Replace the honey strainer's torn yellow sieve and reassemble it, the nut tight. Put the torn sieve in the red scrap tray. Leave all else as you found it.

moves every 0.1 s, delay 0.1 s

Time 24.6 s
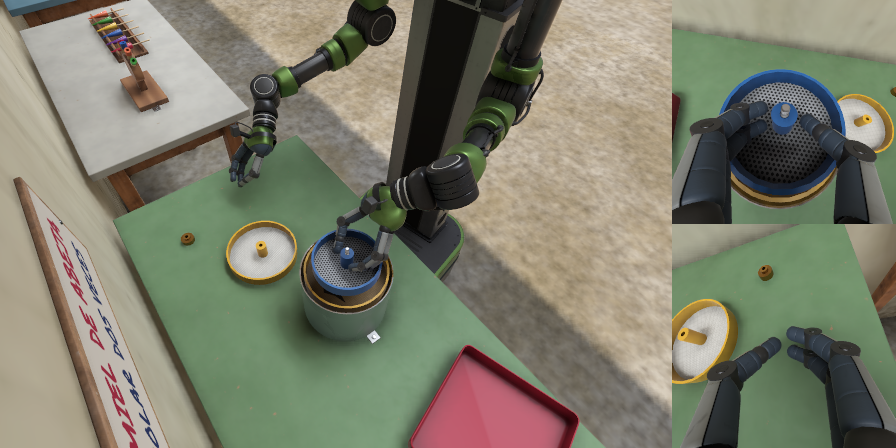C554 R438693428451568447441519579005t500489645i512511647m488510646e525632515 L507661349443566451435501576036t500527646i512474647m488474647e594634437

Rt500504500i500495500m500495500
R498499498500500499500t500492500i500508500m500509500
R493499492502501497500t500482500i500517500m500519500
R486498482504502492500t500474500i500526500m500527500
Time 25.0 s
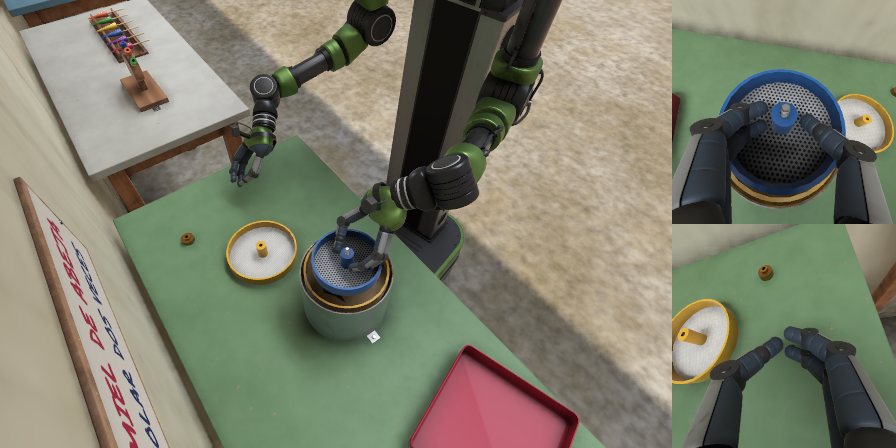C554 R437693427451569447442519579013t500484645i512514646m488514646e524632515 L507661349443566451435501576036t500527646i512474647m488474647e594634437

R477498471509503485500t500479500i500522500m500522500 Lm500499500
R470497462512505479500i500514500
R467497458516508475500
R466496458518511474500
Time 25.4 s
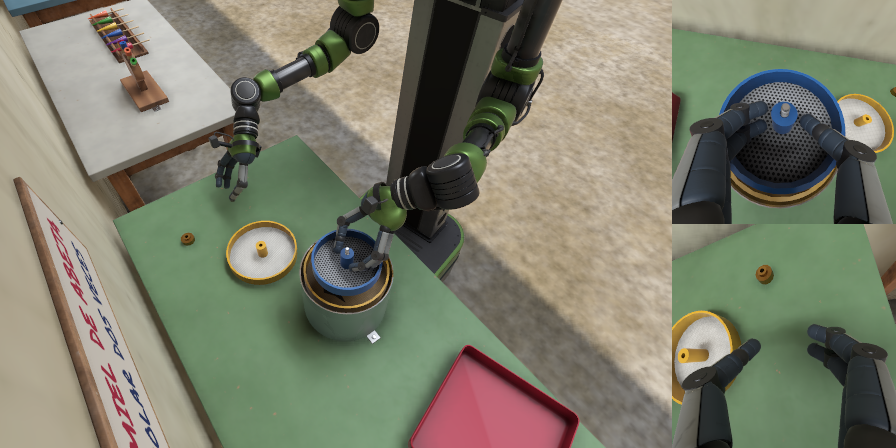C554 R428693416464584458450521584054t500464645i512535647m488535647e508634505 L507661349443566451435500576036t500527646i512474647m488473647e594634437

R468496459519514474500
R468495459519516476500
R467496457519518477500
R467495456518518480500
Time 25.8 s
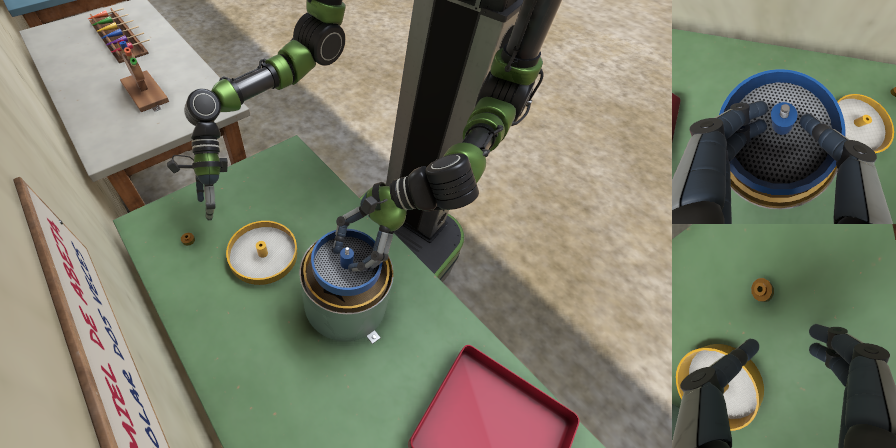C554 R418693402486597483470512595055t500463645i512536647m488536647e485629485 L507661349443566451435501576036t500527646i512474647m488473647e594634437

R469496460515516485500
R475496467511512490500
R485497480507507494500
R493498490
